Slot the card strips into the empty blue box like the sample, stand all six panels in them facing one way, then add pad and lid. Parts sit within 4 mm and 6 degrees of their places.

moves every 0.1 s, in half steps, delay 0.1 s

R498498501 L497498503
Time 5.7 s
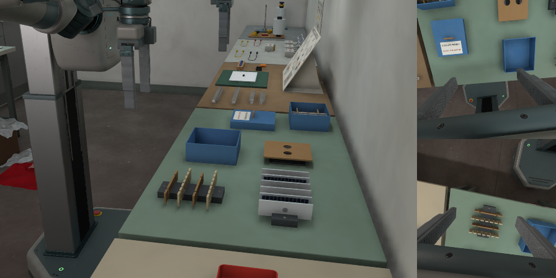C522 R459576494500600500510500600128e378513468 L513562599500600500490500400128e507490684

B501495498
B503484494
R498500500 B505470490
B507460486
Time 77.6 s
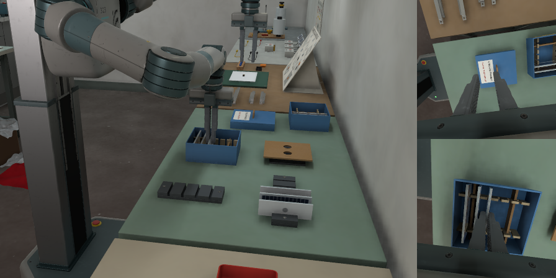C522 R503631562500600500599500484014e477556481 L537584650500600499599500485030e497498723

hold
R498484500
R498456500
R509436480500512500500
R530430444500532500500
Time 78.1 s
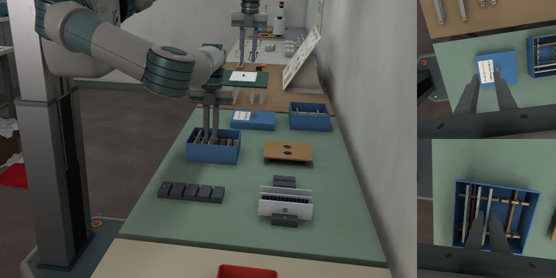C522 R503628562500600500599500483013e477553481 L537584650500600499599500485030e497498723

R555444402500554500500
R572466371500572500500
R583482353500584500500
R589492345500588500500e443488445
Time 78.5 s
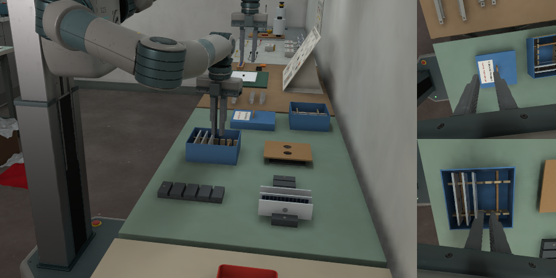C522 R510620550500600500592500461013e472549474 L537584650500600499599500485030e497498723

R590496341500590498507e451488455
R592498341499590498500e463486466
R590498341499592498500
R590498341498592500500
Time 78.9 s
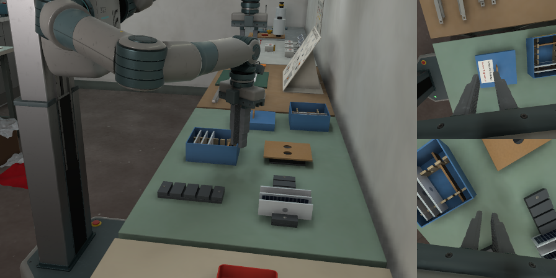C522 R526619523499600501559501419020e463547465 L537584650500600499599500485030e497498723

R592498341498590500500
R592500343498590500500
R582504355499582498500
R568512379497570497500
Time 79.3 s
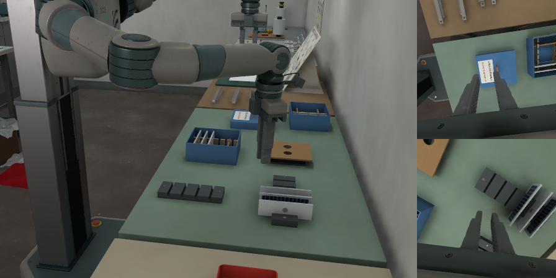C522 R541619498499600501513501401020e463546465 L537584650500600499599500485030e497498723

R550524411497552497500
R529534447
R514534477
R504524493498506500500
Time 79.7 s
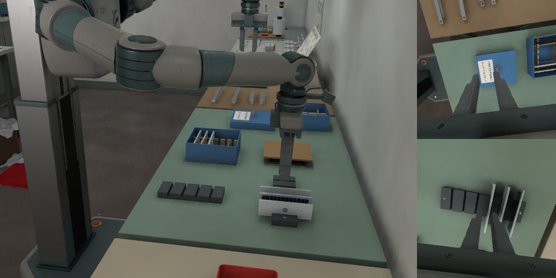C522 R549622485500600501487501401020e465548467 L537584649500600499599500485030e497498723

hold
hold
hold
hold
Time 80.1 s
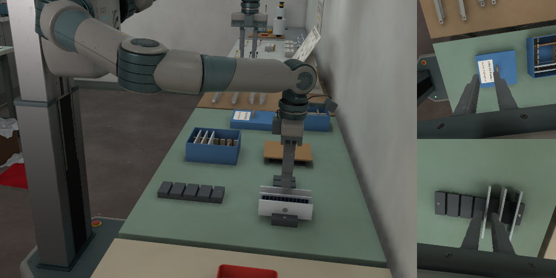C522 R549625483500600500484500401020e465549468 L537584650500600499599500485030e497498723

hold
hold
R499498504
hold
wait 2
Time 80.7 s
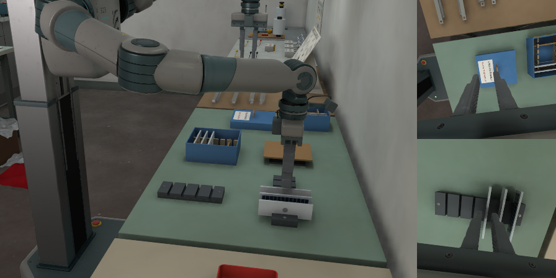C522 R549626484500600500484500401020e466549468 L537584650500600499599500485030e497498723

hold
R498510501
R496522501
R496532501
R498534501
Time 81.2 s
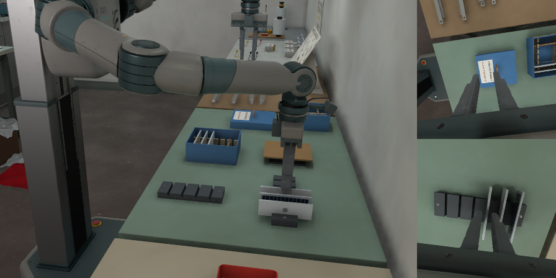C522 R549628484500600500484500401020e466551468 L537584650500600499599500485030e497498723

R498526501
R500516502500498500480
R498506501
hold
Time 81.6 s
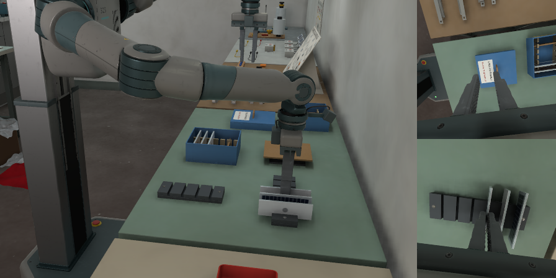C522 R549632484500600500484500401004e466552469 L537584649500600499599500485030e497498723

hold
R498498501
R498490501
R498474501
R498444501
R494416507500498498500
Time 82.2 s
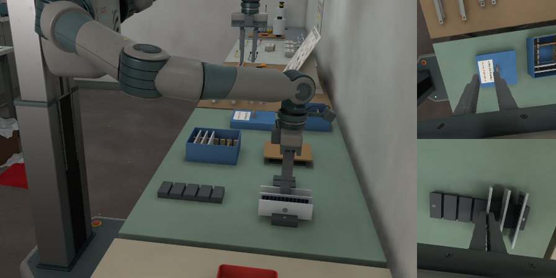C522 R549631484500600500485500401004e466552469 L537584649500600499599500485030e497498723

R482396533500482498500
R461394567500462500500
R441420609500438500500
R423452638500420502500
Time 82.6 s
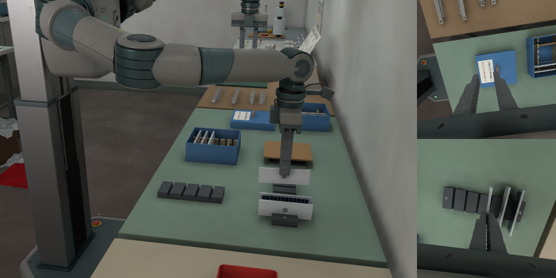C522 R546615490501600500496500400004e463544465 L537584649500600499599500485030e497498723

R414480658500408502500e500494500
R408492667501402502500e512494509
R407498671501400502500e524502520
R405500672501400502500e534504529
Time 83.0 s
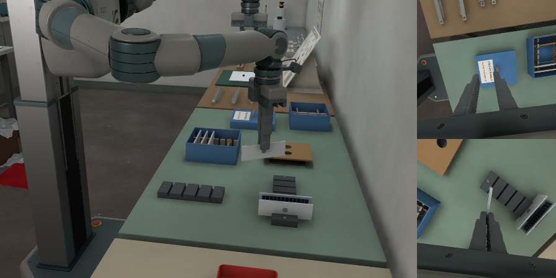C522 R536611510501600499537499407004e463543465 L537584650500600499599500485030e497498723

R405498672501400502500
R405500670501402502500
R409498665501404502500
R415502654501410502500
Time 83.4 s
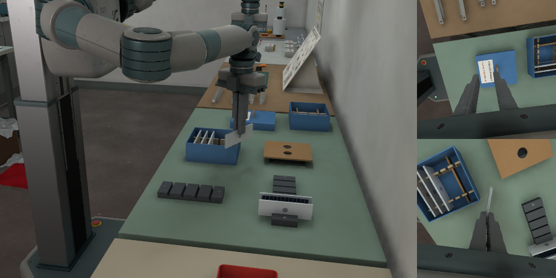C522 R521611537501600499579499439004e468544470 L537584650500600499599500485030e497498723

R431512625501428502500
R450526589502448500500
R469542552502470500500
R484552525
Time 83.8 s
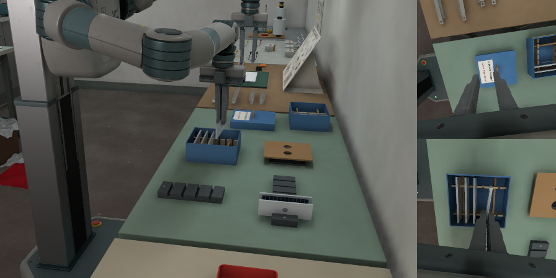C522 R509614559500600500598500479004e478547480 L537584650500600499599500485030e498498723

R492552508
R495544503500498500500
R498530501
hold
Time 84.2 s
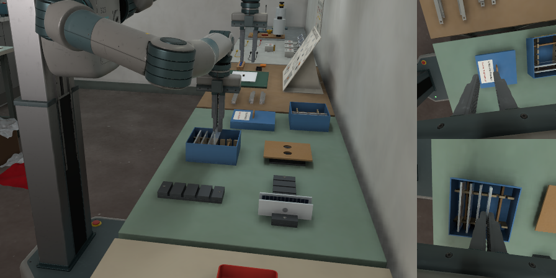C522 R508621561500600500599500483004e478551481 L537584650500600499599500485030e497498723

hold
R498500500
hold
hold
hold
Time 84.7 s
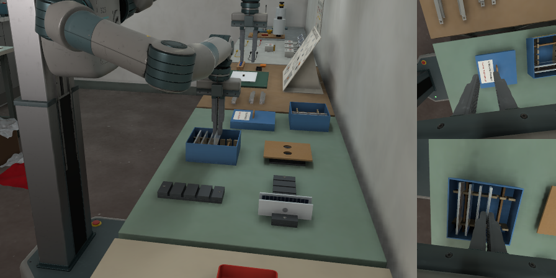C522 R508623561500600500599500484004e478552481 L537584650500600499599500485030e497498723

hold
R499498498
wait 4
R498502500
R498506500
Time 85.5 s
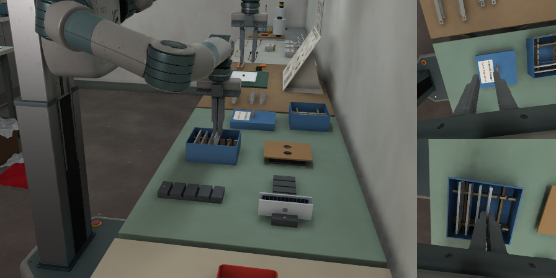C522 R508623560500600500599500483004e478552481 L537584650500600499599500485030e497498723

R498510500
R498512500
R498514500
R498514500
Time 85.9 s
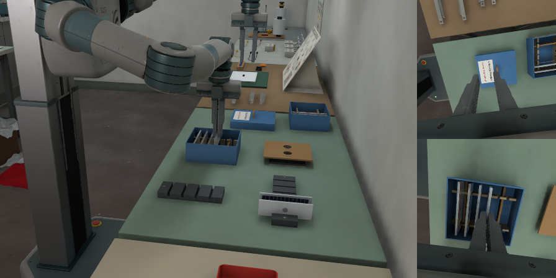C522 R508625560500600500599500483004e478553481 L537584650500600499599500485030e497498723

R498512500
R498512500
R498512500e501500502
R496512499e500500500
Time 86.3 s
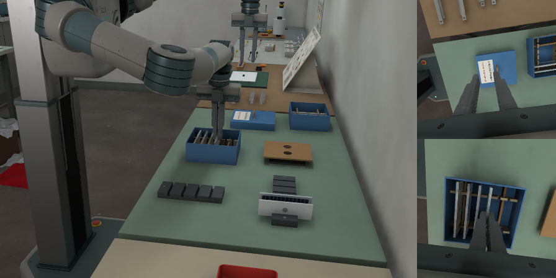C522 R508628560500600500599500483004e478555481 L537584650500600499599500485030e497498723

R498512500
R498512500
R498512500
R498510500
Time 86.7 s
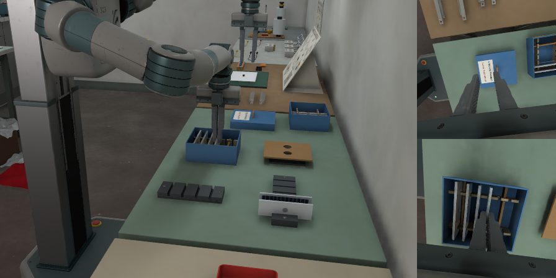C522 R508630560500600500599500483004e478555481 L537584650500600499599500485030e497498723

hold
hold
hold
R498502500500500500510
R498502500500500500509
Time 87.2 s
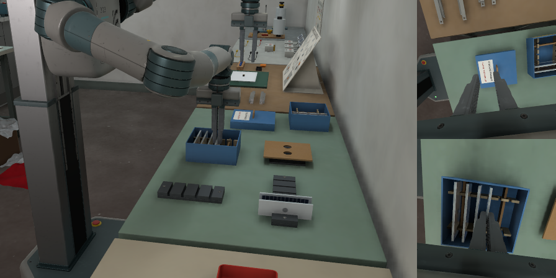C522 R508630560500600500599500483004e478555482 L537584650500600499599500485030e498498723

hold
hold
R496484501
R496456499
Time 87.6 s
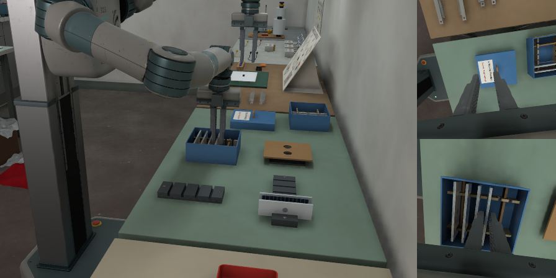C522 R508631560500600500599500483013e478555482 L537584650500600499599500485030e498498723

R508436477500488498500
R527430439500468500500
R548442396500446500500
R563464361500428500500
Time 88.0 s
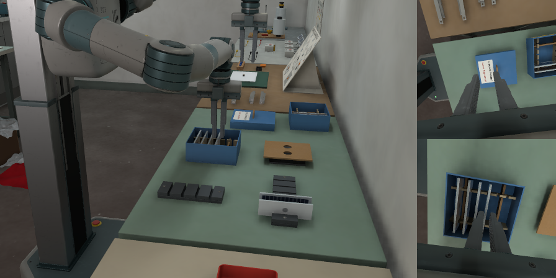C522 R510623558500600500599500489013e477551479 L537584650500600499599500485030e498498723

R569482342500416500500
R574494331500410500500
R576496329500408500507
R576498329500408500500
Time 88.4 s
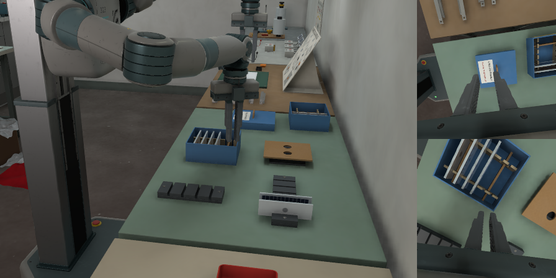C522 R520619535500600500595500530013e467546469 L537584650500600499599500485030e498498723

R577498327499408498500
R577498327499408498500
R576498329499408498500e495490495
R575498333499410498500e505488503
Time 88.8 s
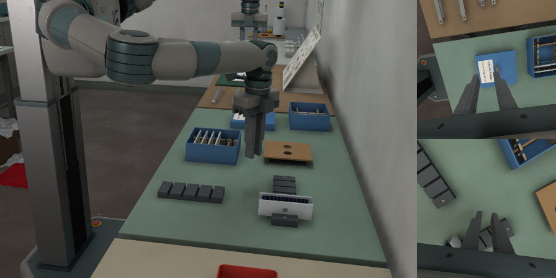C522 R534619505500600501565500576020e460544463 L537584650500600499599500485030e497498723

R568502346499416498500
R559508366499428498500
R545520400496444499500
R527532439496464499500
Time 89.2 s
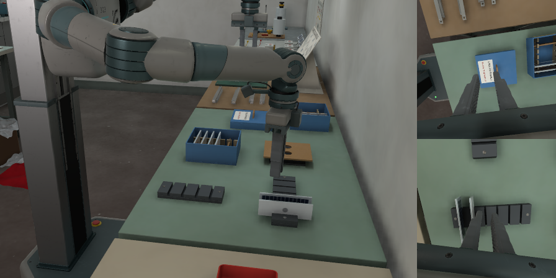C522 R545620481500600502527499596020e462543464 L537584649500600499599500485030e497498723

R513536470
R504526491
hold
hold
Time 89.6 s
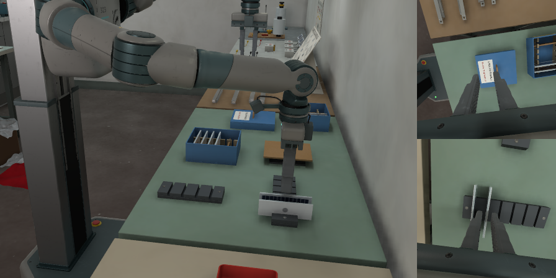C522 R548625475500600500516500599020e464545466 L537584649500600499599500485030e497498723

hold
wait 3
R499498504
hold
hold
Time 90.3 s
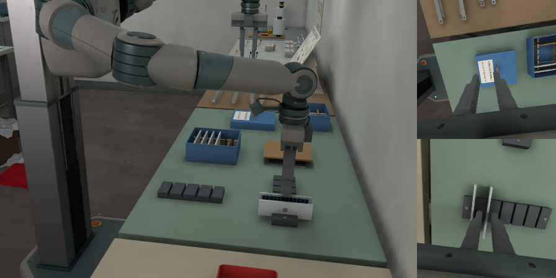C522 R548625475500600500516500599020e464545466 L537584649500600499599500485030e497498723

hold
R498496501
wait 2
R498510501
R498522501
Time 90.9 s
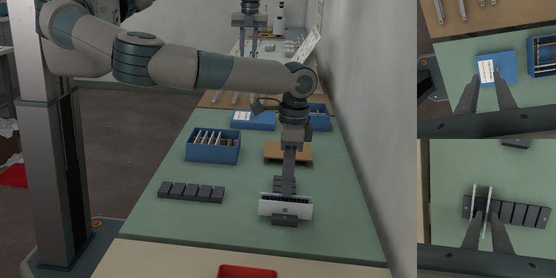C522 R548626475500600500516500599020e464546466 L537584649500600499599500485030e497498723

R498534501
R498534501
R498526501
R498516501500500500480
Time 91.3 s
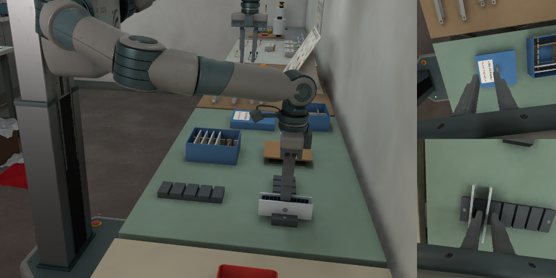C522 R548631475500600500516500599020e464548466 L537584649500600499599500485030e497498723

hold
hold
hold
R500498502
R498488501
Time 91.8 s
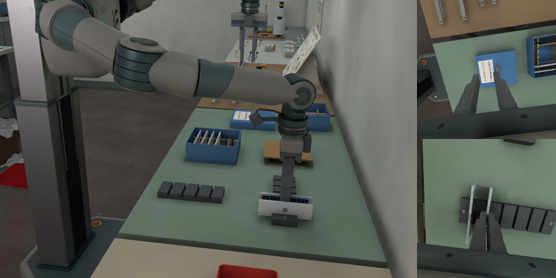C522 R548632475500600500516500599004e464549467 L537584650500600499599500485030e498498723

R498472501
R498444500
R497416505500502500500
R487396530500516500500
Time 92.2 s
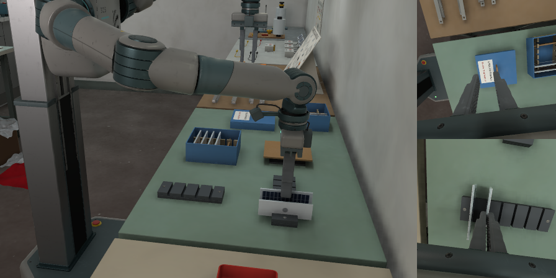C522 R548626475500600500516500599004e464546466 L537584649500600499599500485030e497498723

R473392561500532500500
R457420601500554500500
R446452631502568500500
R437480649502580500500
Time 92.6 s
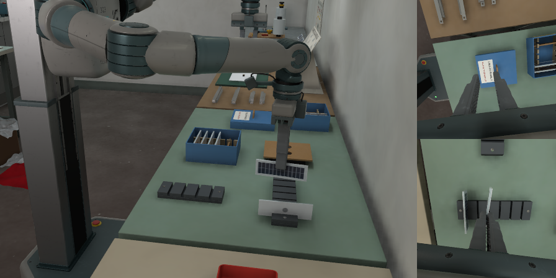C522 R544613485501600499534500594004e461540464 L537584649500600499599500485030e497498723

R433492659502584500500e512500509
R432498663502586500500e519500515
R431498664502586500500
R429500664502588500500
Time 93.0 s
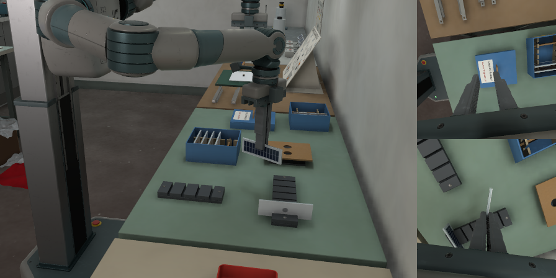C522 R534611509501600499571500570004e461539463 L537584649500600499599500485030e498498723

R429500664503588503500
R429500664503588503500
R432500663501586502500
R436498655502582500500
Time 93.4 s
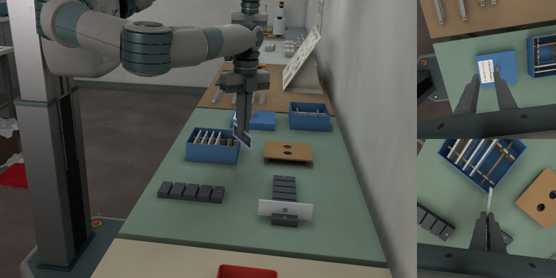C522 R523611538500600500597500524004e470541471 L537584650500600499599500485030e498498723

R440500644502576500500e564510569
R452512612502560500500
R465526578502542500500
R479540542502526500500
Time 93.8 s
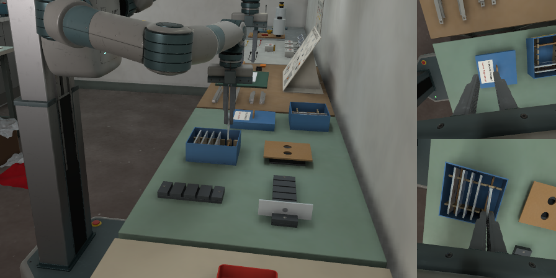C522 R515613557500600500599500489004e479543480 L537584650500600499599500485030e498498723

R489550520
R494552507
R498544501
R496530499
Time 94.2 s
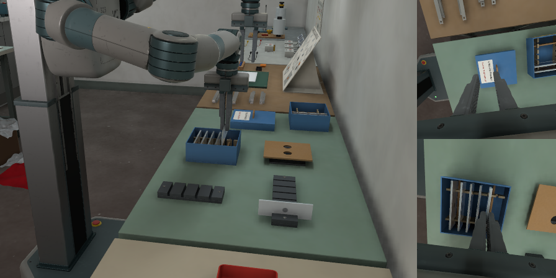C522 R514621560500600500599500483004e479548482 L537584650500600499599500485030e497498723

R498514500
hold
hold
hold
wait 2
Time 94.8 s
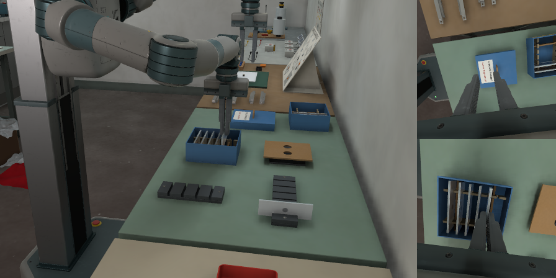C522 R514623560500600501599500483004e479549482 L537584650500600499599500485030e497498723

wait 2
R498500500
R498506500
R498510500498500500500
R498512500
R498512500
R498512500
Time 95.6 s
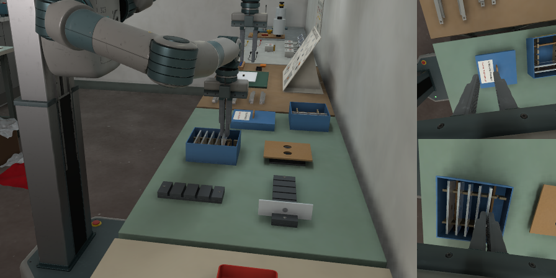C522 R514624560500600500599500484004e479550482 L537584650500600499599500485030e497498723

R498514500
R496514499
R496514499
R498512500
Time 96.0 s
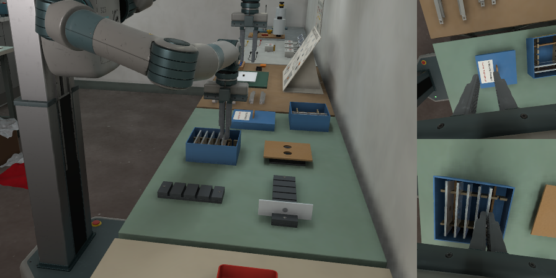C522 R514627560500600500599500484004e479552483 L537584650500600499599500485030e497498723

R498512500
R498512500
R498512500
R498510500
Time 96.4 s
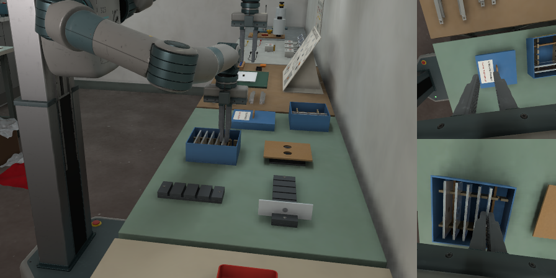C522 R514629560500600500599500483004e479553483 L537584650500600499599500485030e497498723

R498508500
hold
hold
R498502500500500500510
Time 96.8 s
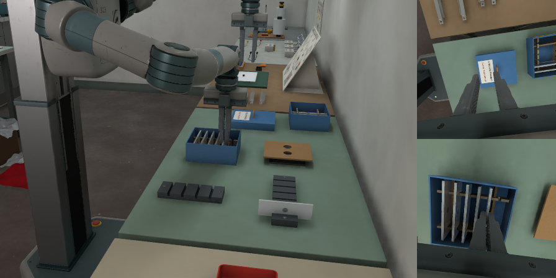C522 R514630560500600500599500484004e479554483 L537584650500600499599500485030e497498723

R498502500500500500509
hold
hold
R498492500
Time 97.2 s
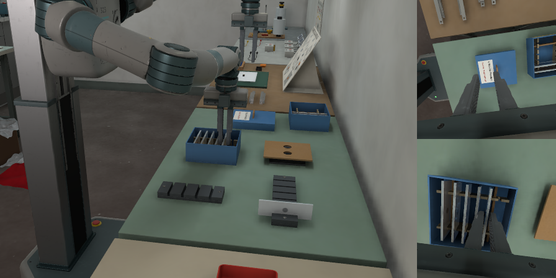C522 R514631560500600500599500484013e479554483 L537584650500600499599500485030e497498723

R498470500
R499444494500502500500
R511432462500518500500
R525434424500536500500e468456453
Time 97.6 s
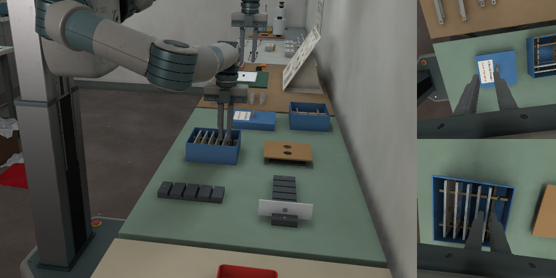C522 R514626559500600500599500483013e479552482 L537584650500600499599500485030e497498723

R538454384500556500500
R547474357500568500500
R553488342500576500500
R554496336500578500507
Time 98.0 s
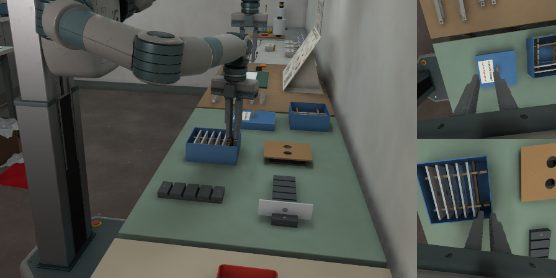C522 R520619542500600500589500455013e472546474 L537584650500600499599500485030e497498723

R555498334500580500500
R555498334498580500500
R555498334499580498500
R554498336499580498500e471492476
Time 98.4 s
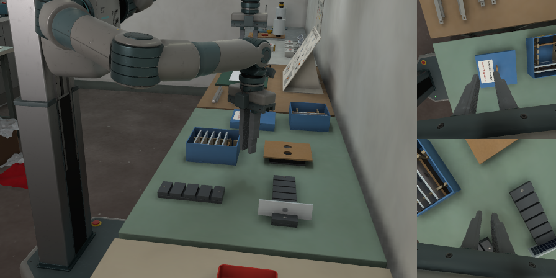C522 R529619516499600501562501422020e463546465 L537584650500600499599500485030e497498723

R556498337499578498500
R556496337498578500500
R556496337498578500500
R553498342498576500500
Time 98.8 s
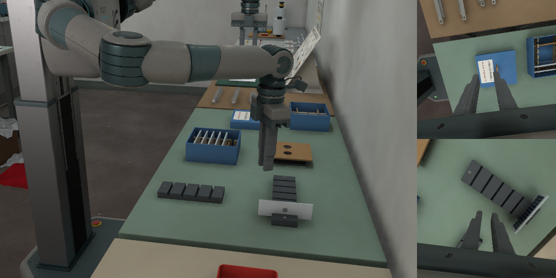C522 R538619490500600501524501403020e458545462 L537584649500600499599500485030e497498723

R545508365498566500500
R534518395498552500500
R522530435496532499500
R510534467
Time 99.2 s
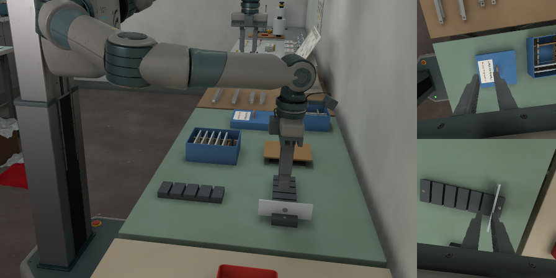C522 R546621468499600501487501401020e461546464 L537584649500600499599500485030e497498723

R503528488497506497500
hold
hold
hold
